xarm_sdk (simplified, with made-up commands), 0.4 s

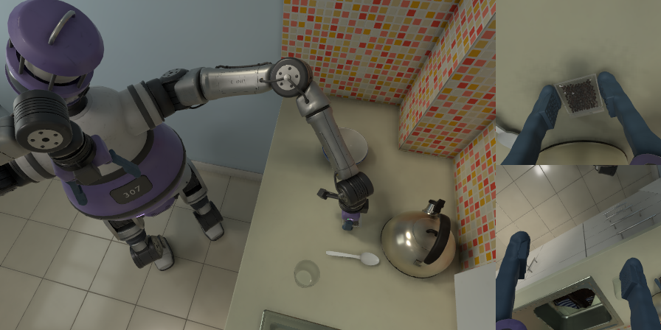R 308 12 400, 0 0 -100, 0 100 0, 100. L 560 532 17, 9 10 -99, -75 66 0, 44. Camera 703 144 952, -44 21 -87, 51 86 -6
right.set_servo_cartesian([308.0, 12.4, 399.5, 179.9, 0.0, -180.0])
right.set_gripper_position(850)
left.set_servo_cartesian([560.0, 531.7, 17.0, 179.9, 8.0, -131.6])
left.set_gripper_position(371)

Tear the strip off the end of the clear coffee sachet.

left.set_servo_cartesian([559.9, 531.7, 16.0, 179.9, 8.0, -131.6])
left.set_gripper_position(261)
